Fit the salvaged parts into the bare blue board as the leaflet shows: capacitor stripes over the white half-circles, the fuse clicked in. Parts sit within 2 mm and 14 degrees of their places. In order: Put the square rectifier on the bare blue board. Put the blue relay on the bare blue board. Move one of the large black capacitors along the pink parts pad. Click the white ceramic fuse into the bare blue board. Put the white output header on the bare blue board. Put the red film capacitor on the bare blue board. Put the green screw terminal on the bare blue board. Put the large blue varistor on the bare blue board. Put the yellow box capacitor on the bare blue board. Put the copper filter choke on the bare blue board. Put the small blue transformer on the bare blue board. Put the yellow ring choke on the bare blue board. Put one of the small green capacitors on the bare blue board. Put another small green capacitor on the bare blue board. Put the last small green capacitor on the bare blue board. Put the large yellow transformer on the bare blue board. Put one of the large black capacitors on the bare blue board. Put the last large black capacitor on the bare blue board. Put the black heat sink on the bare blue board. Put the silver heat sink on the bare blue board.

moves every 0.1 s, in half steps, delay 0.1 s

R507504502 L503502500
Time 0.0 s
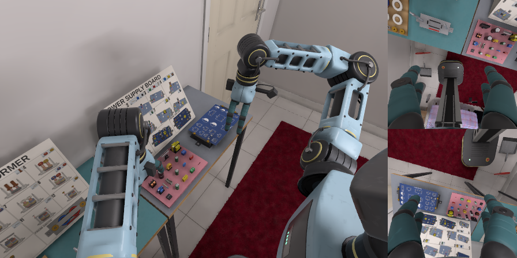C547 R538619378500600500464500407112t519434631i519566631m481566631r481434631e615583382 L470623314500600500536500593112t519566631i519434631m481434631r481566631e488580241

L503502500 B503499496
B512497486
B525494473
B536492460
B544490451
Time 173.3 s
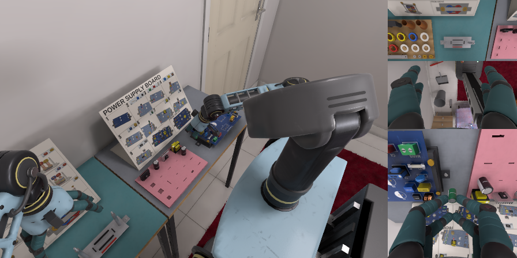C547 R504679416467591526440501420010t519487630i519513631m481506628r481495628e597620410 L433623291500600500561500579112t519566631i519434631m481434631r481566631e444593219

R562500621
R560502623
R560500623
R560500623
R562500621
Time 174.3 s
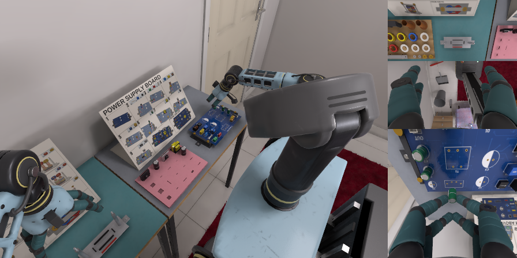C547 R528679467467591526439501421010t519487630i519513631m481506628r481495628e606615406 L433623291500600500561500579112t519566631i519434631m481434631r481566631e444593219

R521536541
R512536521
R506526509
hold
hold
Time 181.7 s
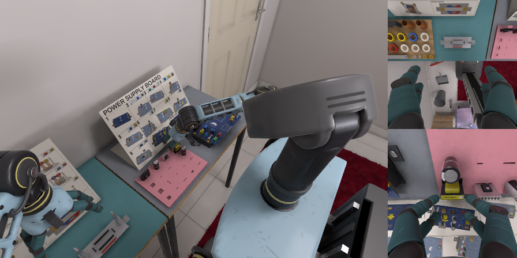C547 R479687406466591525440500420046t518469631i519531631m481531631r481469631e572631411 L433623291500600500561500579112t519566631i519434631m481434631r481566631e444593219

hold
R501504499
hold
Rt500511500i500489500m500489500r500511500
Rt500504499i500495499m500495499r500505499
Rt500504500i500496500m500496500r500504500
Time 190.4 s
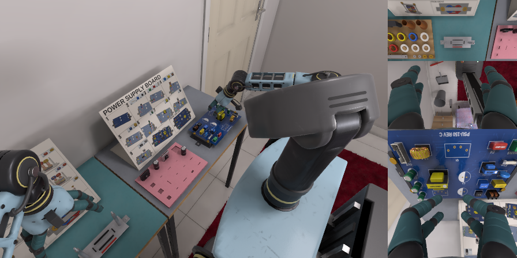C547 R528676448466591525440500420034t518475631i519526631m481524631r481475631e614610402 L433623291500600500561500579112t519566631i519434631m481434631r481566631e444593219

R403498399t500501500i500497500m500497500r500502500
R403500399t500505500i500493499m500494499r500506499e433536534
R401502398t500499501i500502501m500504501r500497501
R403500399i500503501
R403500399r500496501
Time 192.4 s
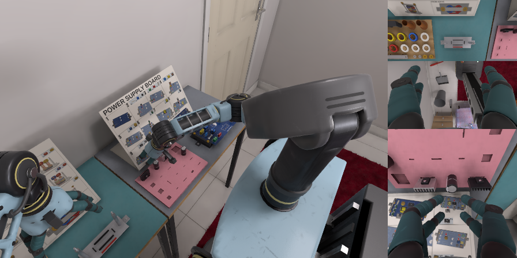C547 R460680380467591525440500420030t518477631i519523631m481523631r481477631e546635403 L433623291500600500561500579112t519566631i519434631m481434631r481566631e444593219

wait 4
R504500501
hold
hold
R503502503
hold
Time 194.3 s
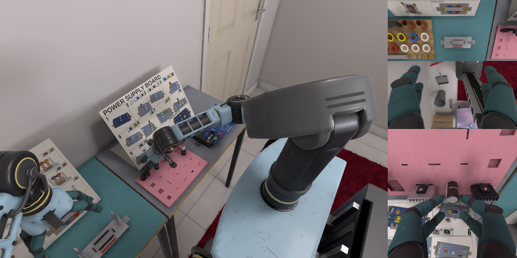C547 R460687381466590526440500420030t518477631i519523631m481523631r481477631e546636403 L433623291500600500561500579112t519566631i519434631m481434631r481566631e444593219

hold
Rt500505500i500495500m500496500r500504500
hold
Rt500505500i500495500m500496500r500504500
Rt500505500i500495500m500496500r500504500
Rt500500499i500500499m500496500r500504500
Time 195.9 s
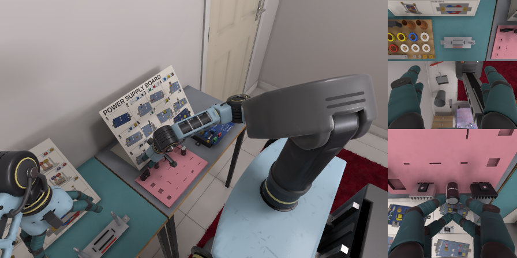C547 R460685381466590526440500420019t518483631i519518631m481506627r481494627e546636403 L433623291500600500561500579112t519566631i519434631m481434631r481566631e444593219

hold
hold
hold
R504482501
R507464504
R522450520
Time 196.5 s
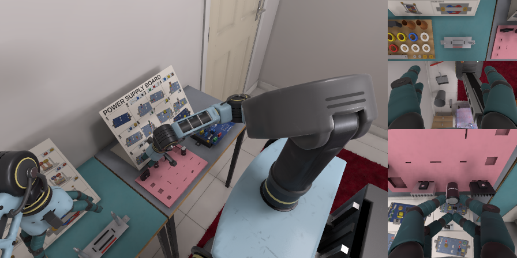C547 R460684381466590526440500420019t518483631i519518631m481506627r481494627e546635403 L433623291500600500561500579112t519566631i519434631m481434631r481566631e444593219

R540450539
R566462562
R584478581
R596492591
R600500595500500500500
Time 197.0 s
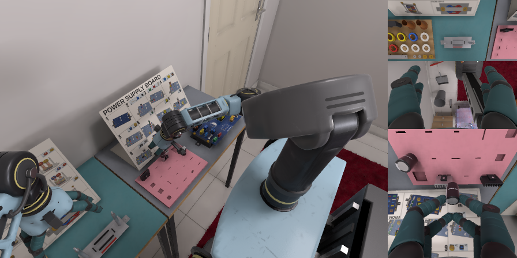C547 R469674389465590526440500420019t518483631i519518631m481506627r481494627e557631409 L433623291500600500561500579112t519566631i519434631m481434631r481566631e444594219

R602502596e628462518
R602502596
R602502596499500499500
R603502595
R602500596
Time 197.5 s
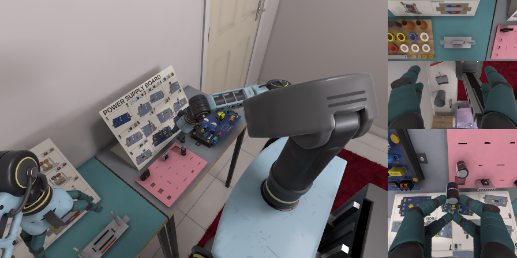C547 R490674409465590525440499420019t518483631i519518631m481506627r481494627e584624412 L433623291500600500561500579112t519566631i519434631m481434631r481566631e444593219

R603502595500500500500
R600500595
R599502593
R593504588
R586508581
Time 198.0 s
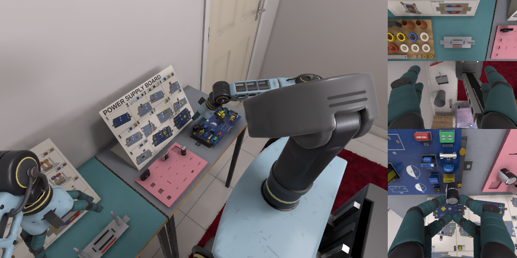C547 R511674429465590524440499420019t518483631i519518631m481506627r481494627e606615406 L433623291500600500561500579112t519566631i519434631m481434631r481566631e444593219

R571520568
R556532552
R536540532
R521538516
R508528506
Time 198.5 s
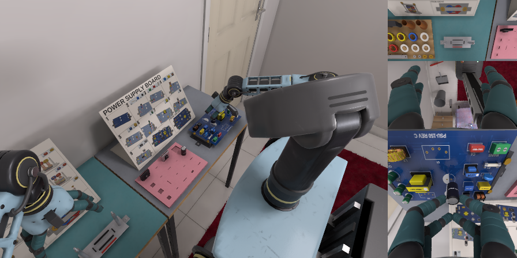C547 R525679443465590524440498420019t518483631i519518631m481506627r481494627e613610402 L433623291500600500561500579112t519566631i519434631m481434631r481566631e444593219

hold
hold
hold
hold
R500500497499500501500
hold
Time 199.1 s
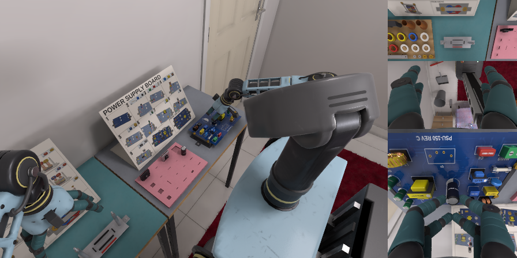C547 R526682444465590525440499420019t518483631i519518631m481506627r481494627e613611402 L433623291500600500561500579112t519566631i519434631m481434631r481566631e444593219

R501500496
R501502496
hold
R500504497
R500506497
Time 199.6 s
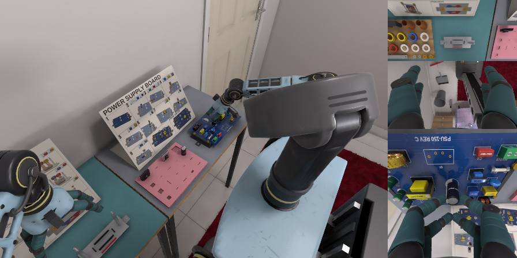C547 R526682444465590524440498420019t518483631i519518631m481506627r481494627e613611402 L433623291500600500561500579112t519566631i519434631m481434631r481566631e444593219

R500510497
R501510499
R501510499
R501502499
hold
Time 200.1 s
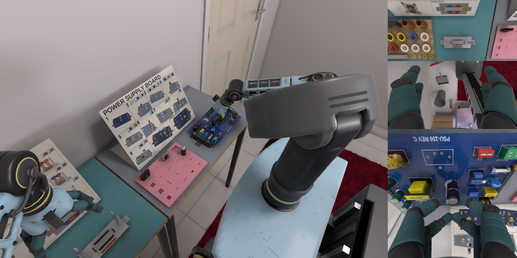C547 R526683443464590524440498420019t518483631i519518631m481506627r481494627e613611402 L433623291500600500561500579112t519566631i519434631m481434631r481566631e444593219

hold
hold
hold
hold
R501502499
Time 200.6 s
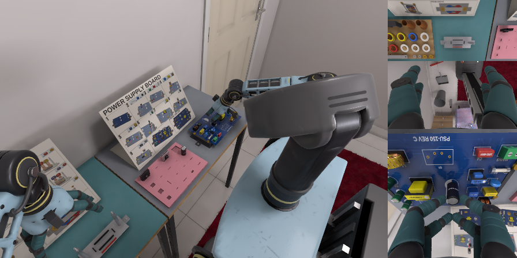C547 R526683444465590524440498420019t518483631i519518631m481506627r481494627e613611402 L433623291500600500561500579112t519566631i519434631m481434631r481566631e444593219

R501500499
R501498499
hold
R500498500500502497500
R500500500
R500502500
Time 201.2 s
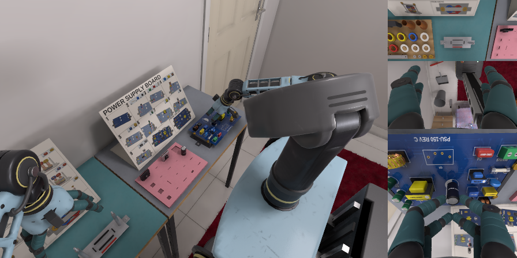C547 R526683444465591524440498420019t518483631i519518631m481506627r481494627e613611402 L433623291500600500561500579112t519566631i519434631m481434631r481566631e444593219

R501506499
R501508499
R501510499
R501510499
hold
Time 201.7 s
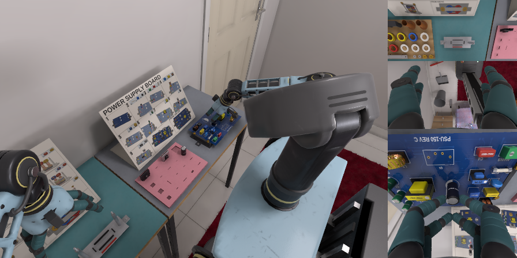C547 R526683444466591524439499420019t518483631i519518631m481506627r481494627e612611403 L433623291500600500561500579112t519566631i519434631m481434631r481566631e444593219

hold
hold
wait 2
R500504497
R499504496
hold
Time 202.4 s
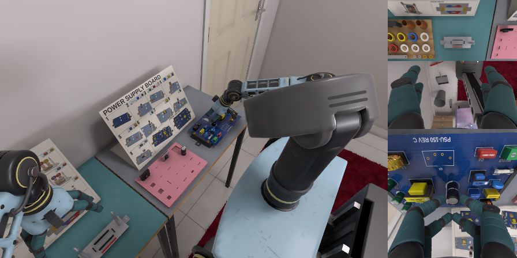C547 R526684444466591524439499420019t518483631i519518631m481506627r481494627e612611403 L433623291500600500561500579112t519566631i519434631m481434631r481566631e444593219

R501502499
R501502499
hold
Rt500510497i500481493
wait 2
Rt500510497i500483493
R499502499t500504499i500492498m500498500r500502500
Rt500499500i500501500m500501500r500499500
Rt500498500i500503500m500503500r500497500
Rt500496500i500504500m500504500r500496500
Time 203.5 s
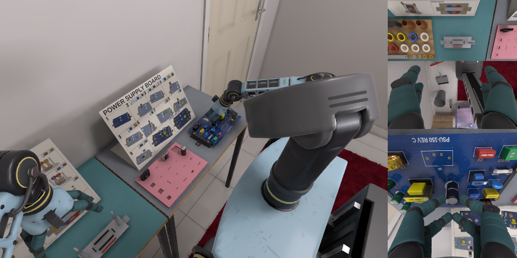C547 R526684444466591524439499420022t518481631i519519631m481507627r481493627e612612403 L433623291500600500561500579112t519566631i519434631m481434631r481566631e444593219

hold
Rt500498500i500501500
Rm500507502r500493502
Rm500509503r500491503
R503488497m500509503r500491503
R501468496t500499500i500501500m500508502r500493502
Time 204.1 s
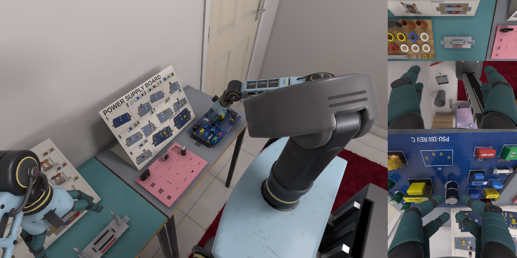C547 R526684444466591524439499420028t518478631i519522631m481515629r481485629e612612403 L433623291500600500561500579112t519566631i519434631m481434631r481566631e444593219

R490450484r500495501
R476440467
R453450443
R432468418
R418486401
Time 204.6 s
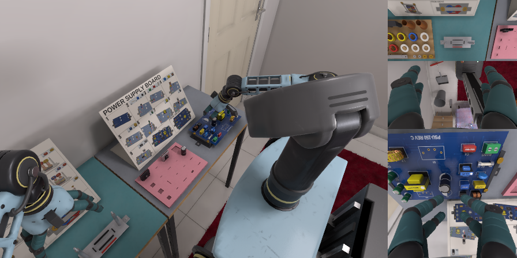C547 R522675439466591524439499421029t518477631i519523631m481522631r481478631e612611403 L433623291500600500561500579112t519566631i519434631m481434631r481566631e444593219

R413494393r500499500
R411498391501498501500
R410500390
R414502394
R420504400503500500500e399542522
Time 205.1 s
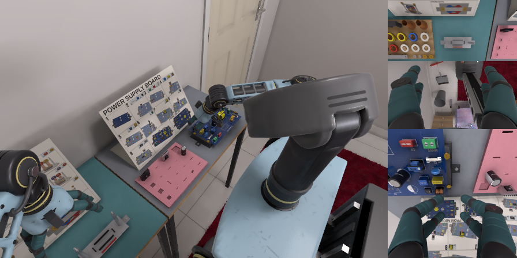C547 R504673418466591525440499420030t518477631i519523631m481522631r481477631e599619409 L433623291500600500561500579112t519566631i519434631m481434631r481566631e444593219

R432516413e408538514
R446528430
R464538451
R479540470
R492532486
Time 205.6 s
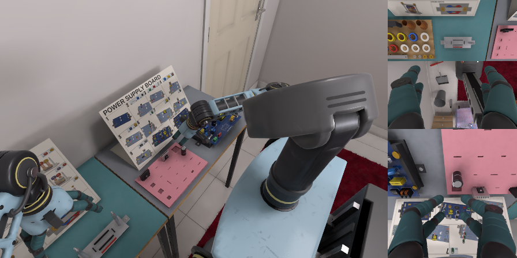C547 R490677401467591526440501420030t518477631i519523631m481522631r481477631e581628412 L433623291500600500561500579112t519566631i519434631m481434631r481566631e444593219

hold
hold
R501504499
hold
hold
R503516500
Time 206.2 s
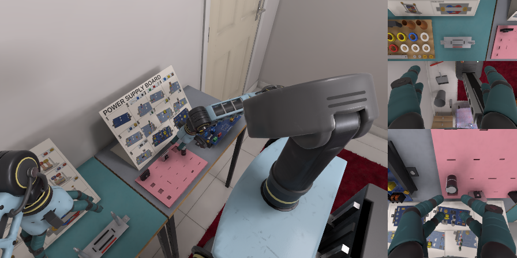C547 R489681399466590526440500420030t518477631i519523631m481522631r481477631e579630411 L433623291500600500561500579112t519566631i519434631m481434631r481566631e444593219

R504530501
R504538501
R503536503
R501526501
R503518500
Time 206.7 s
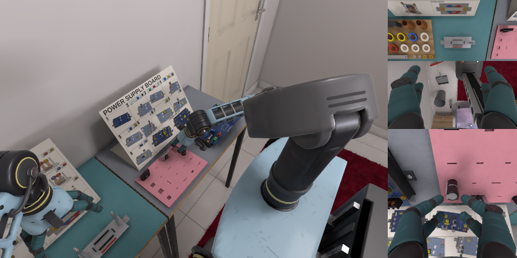C547 R489686400466591526440500420030t518477631i519523631m481522631r481477631e580632411 L433623291500600500561500579112t519566631i519434631m481434631r481566631e444593219

hold
hold
R501502499
Rt500505500i500494500m500496500r500504500
hold
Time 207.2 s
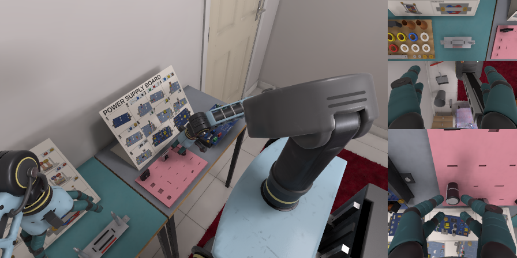C547 R489688400466591526440500420029t518477631i519523631m481522631r481477631e580633410 L433623291500600500561500579112t519566631i519434631m481434631r481566631e444593219

Rt500505500m500496500r500504500
Rt501500500i500499500m500496500r500504500
Rm500496500r500504500
Rr500504500
Rt500506498i500492497m500496498r500504498
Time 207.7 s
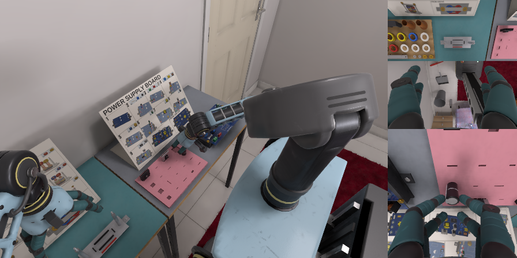C547 R489688400466591526440500420023t519480631i519519632m481516631r481483631e580633410 L433623291500600500561500579112t519566631i519434631m481434631r481566631e444593219

Rt499510497i500486495m500491496r500509496
Rt499512496i500482493m500487494r500513494
R501496499
R501490499t500511496i500482493
R501484499m500496499r500504499
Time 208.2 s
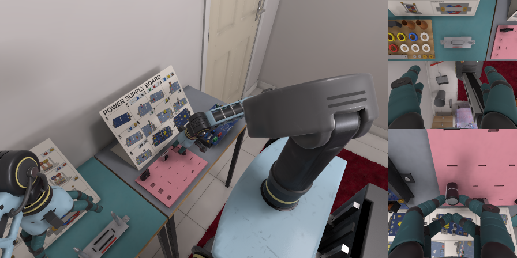C547 R489687400466591526440500420019t518482631i519518631m481506626r481493626e580633410 L433623291500600500561500579112t519566631i519434631m481434631r481566631e444593219

R503480500
hold
hold
R501498499
hold
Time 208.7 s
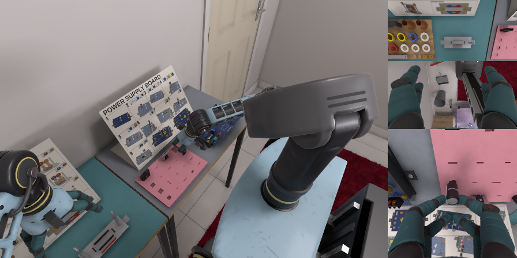C547 R489684400466590526440500420019t518483630i519518631m481506627r481493627e580632411 L433623291500600500561500579112t519566631i519434631m481434631r481566631e444593219

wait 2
R503484500
R506466506
R515450524
R528448549
R543462581
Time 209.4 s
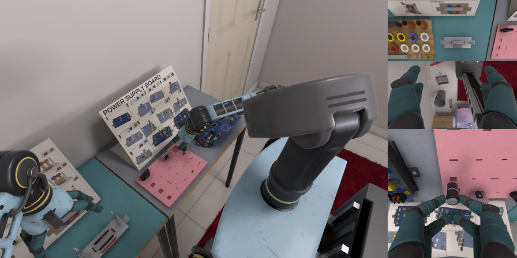C547 R490680401466590526440500420019t518483630i519518631m481506627r481493627e581630411 L433623291500600500561500579112t519566631i519434631m481434631r481566631e444593219

R555478603
R562492618499500501500
R566498623499502501500
R567500624
R566500623
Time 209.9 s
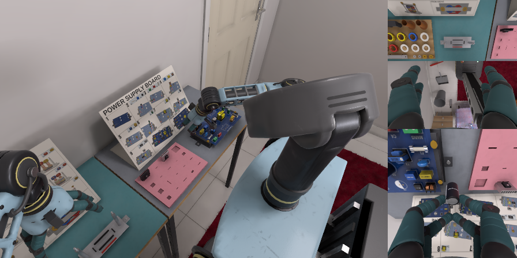C547 R500675421466591525440499420019t518483630i519518631m481506627r481493627e595622410 L433623291500600500561500579112t519566631i519434631m481434631r481566631e444593219

R563502617
R558508608
R548520590
R539532568499502501500
R525540543
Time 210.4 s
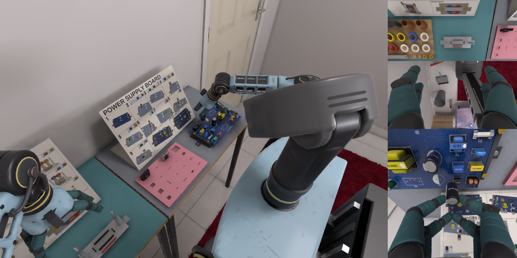C547 R513676445466591525439499420019t518483630i519518631m481506627r481493627e603617407 L433623291500600500561500579112t519566631i519434631m481434631r481566631e444593219

R515540521
R507528507503500500500
hold
R503506500
R501502499
